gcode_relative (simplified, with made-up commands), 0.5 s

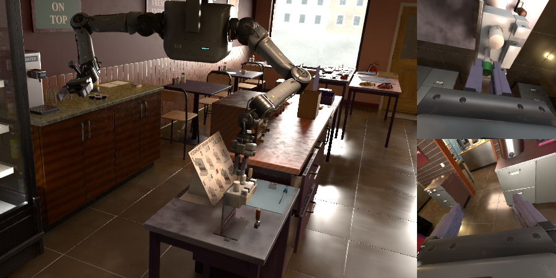R 497 -399 503, 96 14 -24, 9 -97 -22, 94. L 469 312 256, 26 -6 -97, 20 98 0, 19. Base. Camera 1877 451 860, -93 -18 -32, -21 98 6

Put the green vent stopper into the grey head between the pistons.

T2 G91 G1 X-2.6 Y-0.5 Z-30.2 A0.0 B0.0 C0.0 S0.5
